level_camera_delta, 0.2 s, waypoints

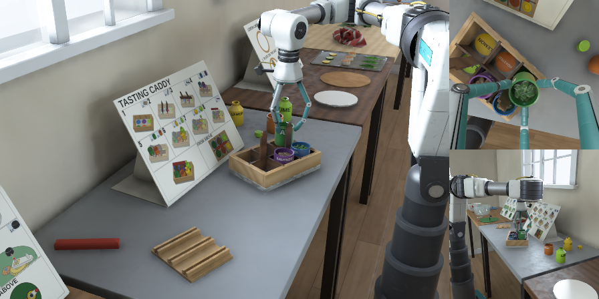R 177 583 1345, 0 100 0, 62 0 78, 49, tips 0 -30 198, 26 16 199, -27 16 199. Base. Camera 693, 0 44 90, 100 0 0

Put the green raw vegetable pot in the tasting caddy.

R501521500500500500485t500526493i466481487m534481487 B500500500
